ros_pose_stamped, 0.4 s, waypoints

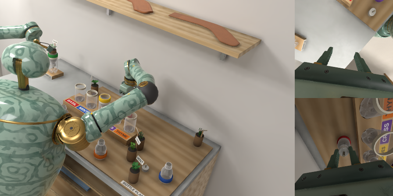R 580 -241 104, 1 -1 -100, -97 23 -1, 30. L 461 249 182, 0 0 -100, -100 -9 0, 68. Base. Camera -591 -710 929, 81 26 -52, 38 -91 15
right_pose: {position: {x: 0.5804, y: -0.2405, z: 0.1036}, orientation: {x: -0.620, y: 0.784, z: -0.005, w: 0.002}}
right_gripper: {position: 0.0301}
left_pose: {position: {x: 0.4612, y: 0.2493, z: 0.1822}, orientation: {x: -0.739, y: 0.674, z: -0.002, w: 0.001}}
left_gripper: {position: 0.0679}
base: {forward: 0.0000, left: 0.0000, turn_left: 0.000}

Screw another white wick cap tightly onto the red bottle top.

right_pose: {position: {x: 0.5810, y: -0.2406, z: 0.0997}, orientation: {x: -0.285, y: 0.959, z: -0.003, w: 0.001}}
right_gripper: {position: 0.0246}
left_pose: {position: {x: 0.4616, y: 0.2491, z: 0.1821}, orientation: {x: -0.739, y: 0.674, z: -0.002, w: 0.001}}
base: {forward: -0.0001, left: 0.0000, turn_left: 0.001}
